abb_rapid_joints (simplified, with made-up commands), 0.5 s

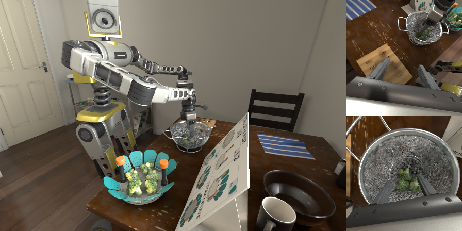R joints 68 11 -91 75 66 -74 50, 478 2 90, 11 6 -99, 30 -95 -2, 66. L joints 9 69 -15 111 94 -60 -43, 420 277 203, 31 -57 -76, -87 -49 0, 76. Torso joints 464. Base. Camera 548 -780 484, -19 91 -37, 98 21 1
T_ROB_R: MoveAbsJ [67.9,11.1,-91.2,75.0,65.7,-73.8,49.6], v10, fine, tool0;
T_ROB_R: g_MoveTo 66.2;
T_ROB_L: MoveAbsJ [8.5,68.9,-15.2,110.7,94.5,-60.4,-42.8], v10, fine, tool0;
T_ROB_L: g_MoveTo 75.8;
Set_torso [464.2];
Set_base [0.0,0.0,0.0];

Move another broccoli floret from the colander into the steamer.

T_ROB_R: MoveAbsJ [63.8,7.3,-94.4,65.3,64.3,-66.8,45.1], v150, fine, tool0;
